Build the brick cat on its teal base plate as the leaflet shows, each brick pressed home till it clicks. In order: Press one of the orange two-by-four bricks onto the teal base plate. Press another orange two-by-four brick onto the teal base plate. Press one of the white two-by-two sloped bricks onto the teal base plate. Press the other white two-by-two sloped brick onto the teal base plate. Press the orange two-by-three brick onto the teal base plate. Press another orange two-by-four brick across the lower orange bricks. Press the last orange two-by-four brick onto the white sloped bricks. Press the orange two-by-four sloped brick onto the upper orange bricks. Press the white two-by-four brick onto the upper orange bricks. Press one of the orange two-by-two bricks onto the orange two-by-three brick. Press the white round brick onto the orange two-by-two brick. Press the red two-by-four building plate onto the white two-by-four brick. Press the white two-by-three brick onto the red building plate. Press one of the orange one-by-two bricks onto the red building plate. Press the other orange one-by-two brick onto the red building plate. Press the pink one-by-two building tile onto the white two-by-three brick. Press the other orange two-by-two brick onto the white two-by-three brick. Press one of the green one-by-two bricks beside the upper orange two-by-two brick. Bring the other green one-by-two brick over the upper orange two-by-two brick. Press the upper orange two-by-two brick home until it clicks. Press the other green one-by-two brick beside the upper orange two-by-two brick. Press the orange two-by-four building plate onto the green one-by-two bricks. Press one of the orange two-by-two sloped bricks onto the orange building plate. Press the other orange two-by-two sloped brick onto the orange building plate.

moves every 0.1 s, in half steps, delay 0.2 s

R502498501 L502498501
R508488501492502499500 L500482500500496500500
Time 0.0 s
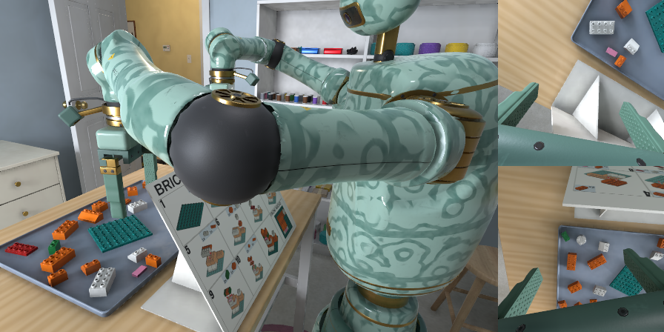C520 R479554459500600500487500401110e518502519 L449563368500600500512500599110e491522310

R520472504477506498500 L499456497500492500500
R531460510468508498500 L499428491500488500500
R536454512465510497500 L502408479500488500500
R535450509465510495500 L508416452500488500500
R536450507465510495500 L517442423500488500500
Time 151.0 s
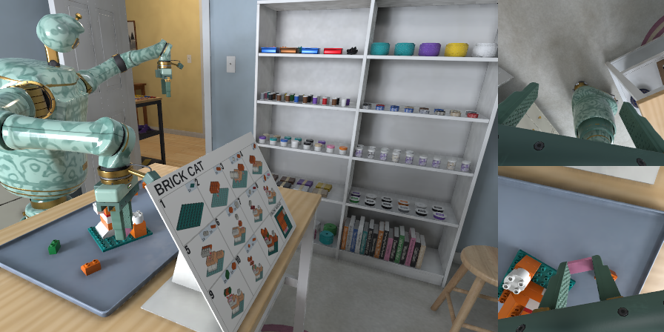C520 R425600400501600499501499400031e355542408 L393554645499600500541501409110e328517671

R450472551501460503500
R450472551501462503500
R450472551501462503500
R451474549502460501500
R450480551502460501500e468508494
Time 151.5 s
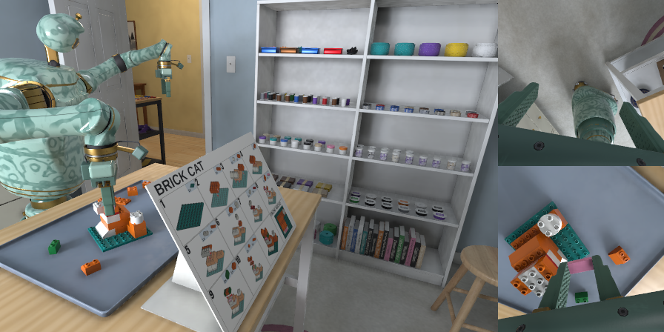C520 R413593413501600499536499407031e343542404 L393554645499600500541501409110e328517671

R451490549501462503500
R463512539501470503500
R475528525501482503500
R487524512502492501500
hold
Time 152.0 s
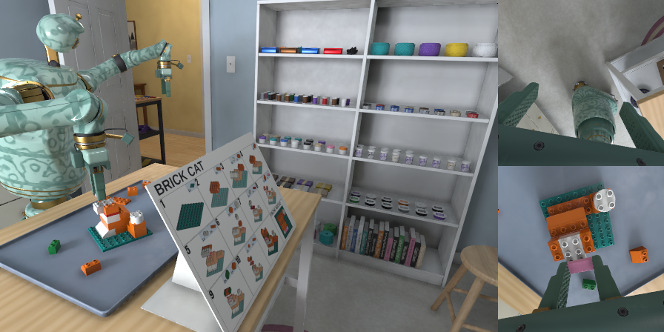C520 R402591425500600500563499422031e334543403 L393554645499600500541501409110e328517671

hold
hold
R499502497499498502500
R497506497
R495506496
R495506496
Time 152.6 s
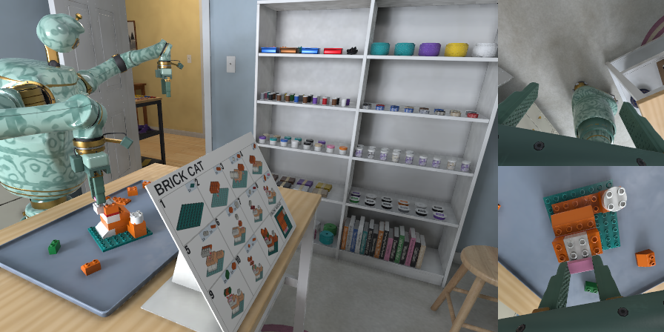C520 R401594426500600500565500424031e333544403 L393554645499600500541501409110e328517671

R496504499
R498504499
R498506499
R500506500
hold
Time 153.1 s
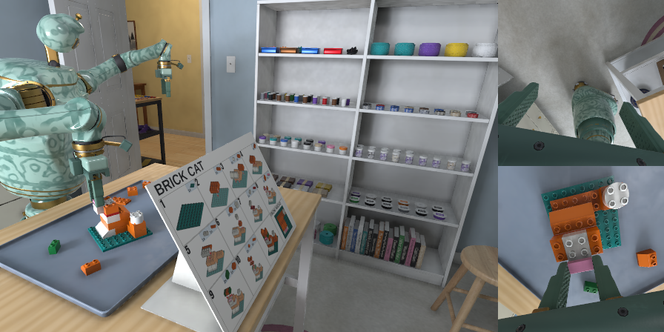C520 R400595425499600500565500424031e332544403 L393554645499600500541501409110e328517671

hold
R500504500
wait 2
R500506500
R500510500
R500510500
R500510500
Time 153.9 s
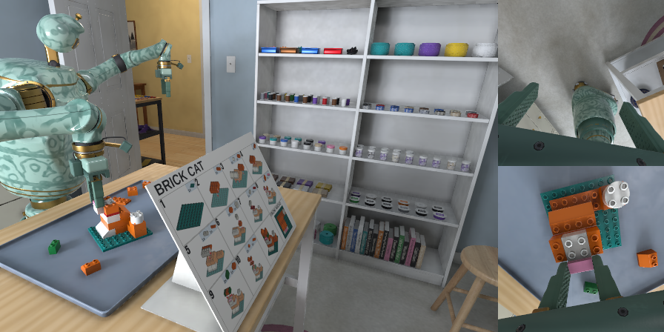C520 R400596425499600500565500424031e332544403 L393554645499600500541501409110e328517671

hold
hold
R500506500
R500502500
hold
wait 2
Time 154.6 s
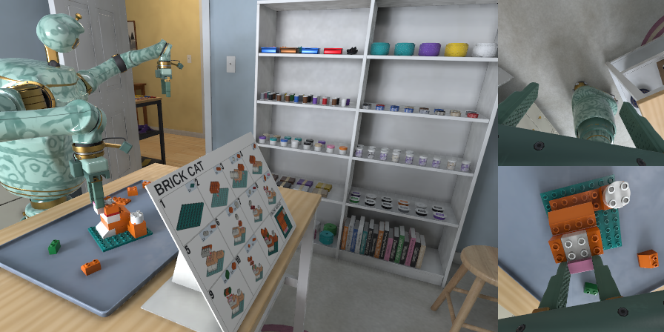C520 R400596425499600500565501424031e332544403 L393554645499600500541501409110e328517671

R500504500
hold
R500504500500500500510
R500504500500500500507
R499498502
R499476508498502499500
R498454521498504499500
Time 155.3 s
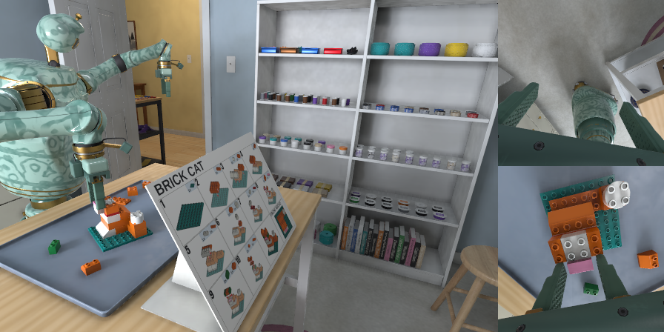C520 R400597425500600500565501424040e332544403 L393554645499600500541501409110e328517671

R497462557500508500500
R494488592500512500500
R494512609500514500500
R493526611502514501510
R492532613503514499500
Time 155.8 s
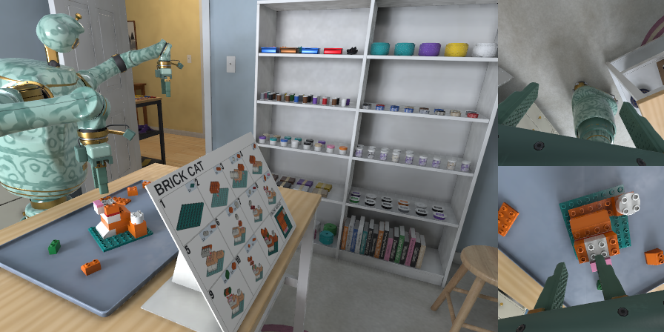C520 R400590436500600499561500421038e337543404 L393553645499600500541501409110e328517671

R494534614503516499500
R494534614503516499500
R492534613502514501500e597490538
R493538611502514501500e603488551
R493540605503514499500
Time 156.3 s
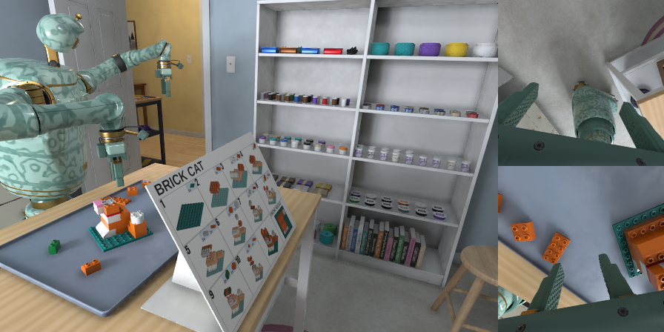C520 R399598465500600499549499413048e356541408 L393553645499600501541501409110e328517671

R495548580503512499500
R496548550503510499500
R498532523
R499512508503502499500
hold
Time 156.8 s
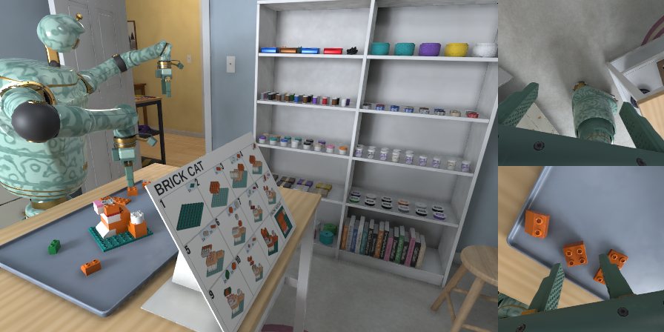C520 R398609488500600499539499408048e378542420 L393554645499600500541501409110e328517671

hold
R500512500
R500524500
R500528500
R500520500
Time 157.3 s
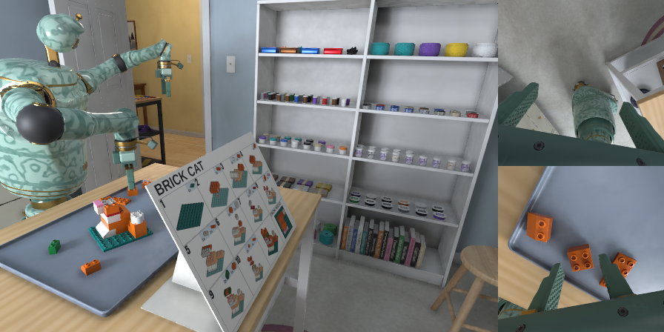C520 R398612489500600500538500408048e379543421 L393553645499600500541501409110e328517671

R500512500
hold
hold
R498498499500502500460
R498498499500502500460
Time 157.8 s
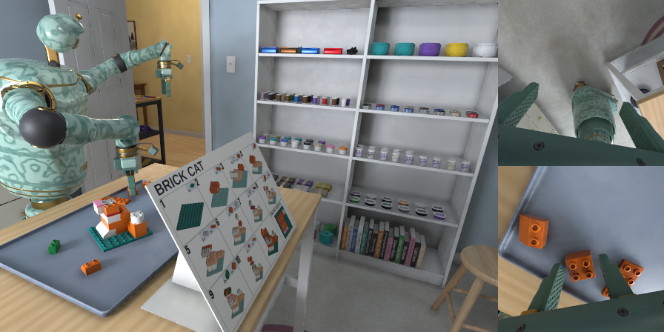C520 R398616489500600500538500408048e379545422 L393554645499600500541501409110e328517671

R500498500500500500460
R499498502500500500490
R499500502500500500490
R498500499500500500490
hold
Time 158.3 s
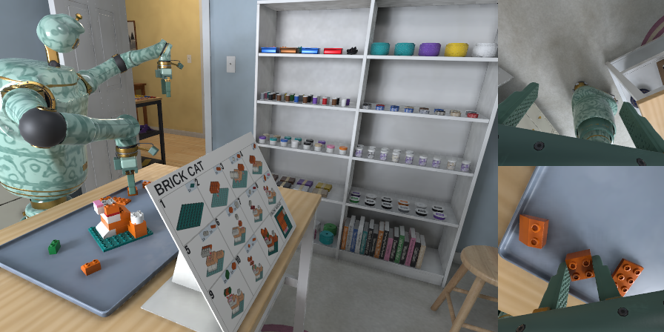C520 R398616489500600500538500407030e379545422 L393554645499600500541501409110e328517671

hold
hold
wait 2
R502478484500498500500
R506458462500494500500
R509448433500490500500
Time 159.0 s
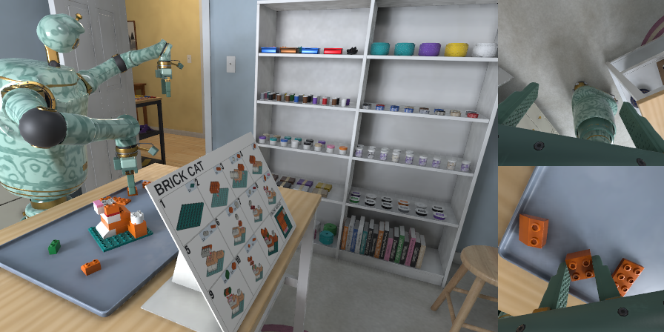C520 R398616489500600500538500407030e379545422 L393554645499600500541501409110e328517671

R511446410500488500500
R513446400498486499500
R512448397497484501500
R512450397497484501500
R515450396497486501500
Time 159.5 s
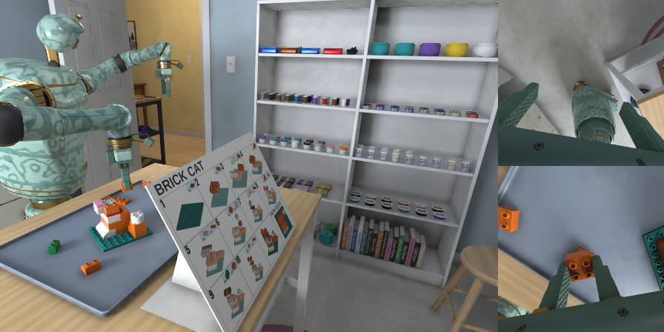C520 R400605474501600501545501410030e362541410 L393554645499600500541501409110e328517671

R515448396497486501500
R514450398497484501500
R513460400497484501500
R513476406497486501500
R509504433497490501500
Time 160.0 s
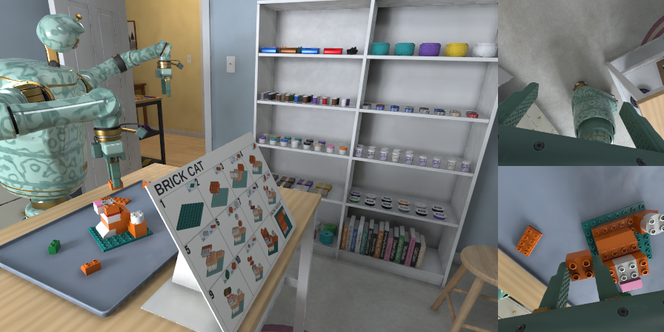C520 R404591445500600501558501419030e344542405 L393554645499600500541501409110e328517671

R504526463498494499500
R502524484498496499500
R500510496
R500502500
hold
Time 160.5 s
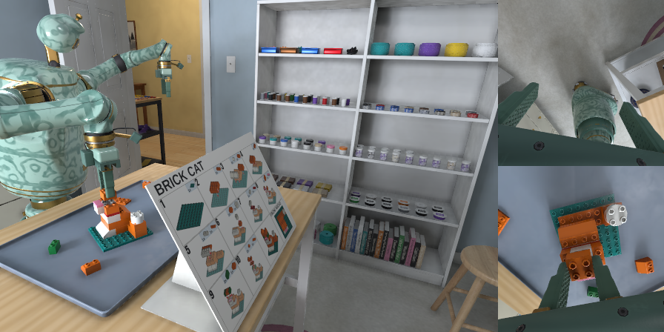C520 R405591430500600500564500424030e339543404 L393554645499600500541501409110e328517671

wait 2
R499502497
R498504495
R498506495
R497506497
R496504499501500498500
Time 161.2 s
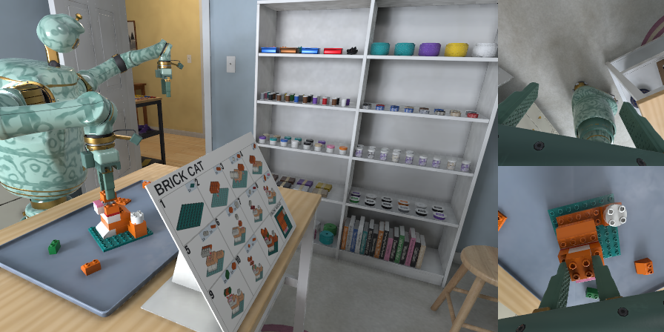C520 R406592429500600500565500424030e339543404 L393554645499600500541501409110e328517671

R496504499
R496512499
R498518499
R498522499e501508498
R498526499e501508498
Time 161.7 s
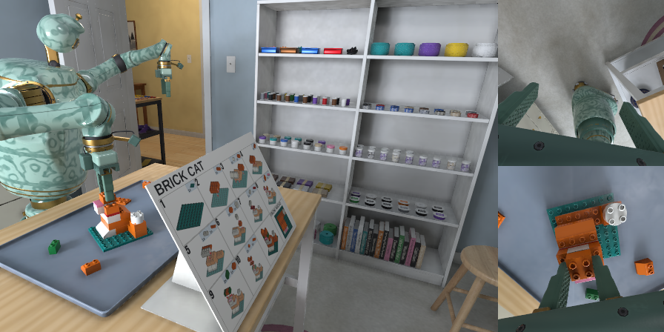C520 R405593429501600500565500424030e338543404 L393554645499600500541501409110e328517671

Re499506497
R499526497501500503500
R498518499
R498510499
R498508499
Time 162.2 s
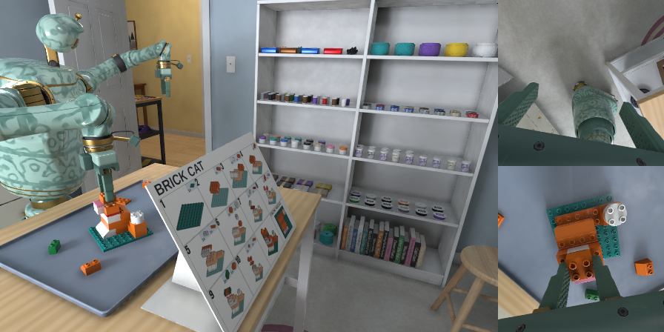C520 R405593429502600500565499424031e338544404 L393554645499600500541501409110e328517671

hold
hold
hold
R498498499
R498490499
R500486500
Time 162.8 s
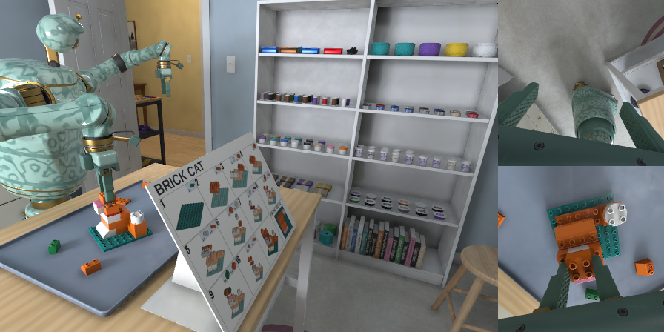C520 R405593429501600500565500424030e338544404 L393553645499600500541501409110e328517671

hold
R498498499
hold
hold
R502502501501500498500
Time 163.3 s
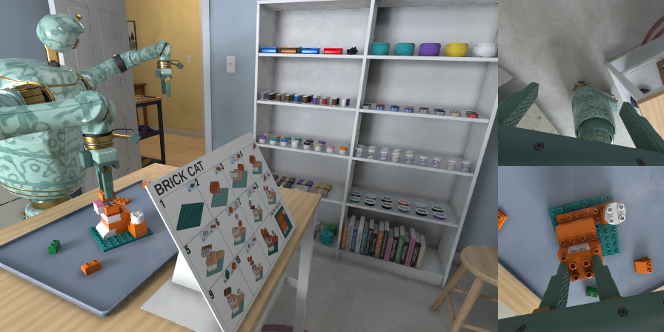C520 R405592429500600500565500424030e338543404 L393553645499600500541501409110e328517671

R504506501
R500508500501500498500
R498506499
R496504499
R496506500
